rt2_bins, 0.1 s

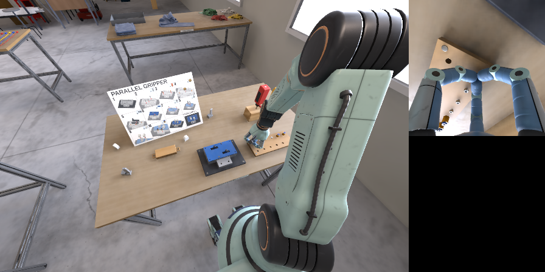R 340 -203 19, 0 0 -100, 100 -1 0, 3, tips 0 -8 132, 9 5 133, -9 5 133. Base. Camera 41 186 658, 55 -19 -81, -32 -95 0

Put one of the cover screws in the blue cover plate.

0 128 128 132 128 128 128 255 128 128 128 128 128 128 128 128 128 128 128 128
